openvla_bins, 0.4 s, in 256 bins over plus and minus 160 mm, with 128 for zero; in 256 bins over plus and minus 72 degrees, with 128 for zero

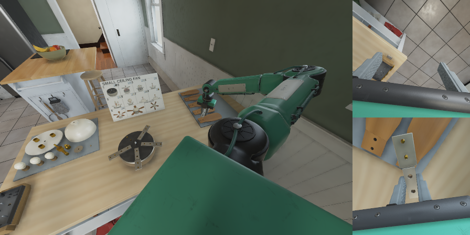R 198 -32 837, 0 70 71, 86 36 -36, 21. L -616 372 69, 0 71 71, -57 58 -58, 110. Base. Head -55 45. Camera 679, 0 -71 -71

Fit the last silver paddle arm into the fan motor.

49 143 96 128 107 106 0 128 128 128 128 128 128 255 128 128 128 128 128
